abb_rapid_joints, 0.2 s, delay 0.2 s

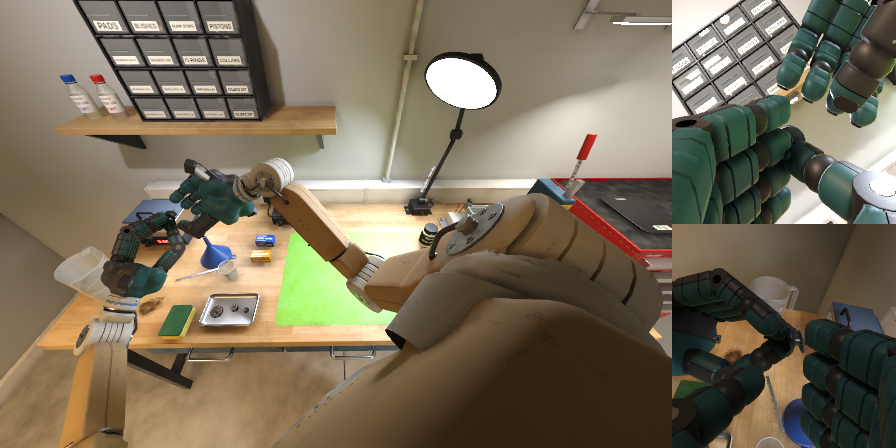R joints 23 14 110 -136 73 -123, 641 -108 341, 67 58 -46, 72 -67 19, 31, tips 0 -30 180, 43 27 184, 14 27 184, -14 27 184, -43 27 184. L joints 33 -1 51 127 -57 -67, 690 -42 312, 49 -78 40, -53 -62 -57, 0, tips 0 14 179, 43 -5 183, 14 -5 183, -14 -5 183, -43 -5 183. Torso joints 690. Camera 78 -60 731, 49 -51 -70, -72 -70 0
T_ROB_R: MoveAbsJ [23.4,14.3,110.5,-136.1,73.0,-123.1], vmax, fine, tool0;
T_ROB_R: g_MoveTo 30.9;
T_ROB_R: Set_thumb [0.0,-30.0,180.3];
T_ROB_R: Set_index [42.7,26.8,183.5];
T_ROB_R: Set_middle [14.2,26.8,183.5];
T_ROB_R: Set_ring [-14.2,26.8,183.5];
T_ROB_R: Set_little [-42.7,26.8,183.5];
T_ROB_L: MoveAbsJ [32.7,-0.8,50.7,127.0,-57.3,-66.7], vmax, fine, tool0;
T_ROB_L: g_MoveTo 0.0;
T_ROB_L: Set_thumb [0.0,14.1,178.8];
T_ROB_L: Set_index [42.7,-5.2,182.8];
T_ROB_L: Set_middle [14.2,-5.3,182.8];
T_ROB_L: Set_ring [-14.2,-5.2,182.7];
T_ROB_L: Set_little [-42.7,-5.2,182.7];
Set_torso [689.6];

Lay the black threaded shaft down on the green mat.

T_ROB_R: MoveAbsJ [20.8,7.5,108.3,-145.0,67.7,-119.6], vmax, fine, tool0;
T_ROB_R: Set_thumb [0.0,-30.4,180.2];
T_ROB_R: Set_index [42.7,27.0,183.5];
T_ROB_R: Set_middle [14.2,27.0,183.5];
T_ROB_R: Set_ring [-14.2,27.0,183.5];
T_ROB_R: Set_little [-42.7,27.0,183.5];
T_ROB_L: MoveAbsJ [31.5,-0.6,52.5,125.1,-52.6,-78.7], vmax, fine, tool0;
T_ROB_L: Set_thumb [0.0,1.1,173.1];
T_ROB_L: Set_index [42.7,-0.2,180.4];
T_ROB_L: Set_middle [14.2,1.5,179.9];
T_ROB_L: Set_ring [-14.2,-0.2,180.4];
T_ROB_L: Set_little [-42.7,-0.2,180.4];
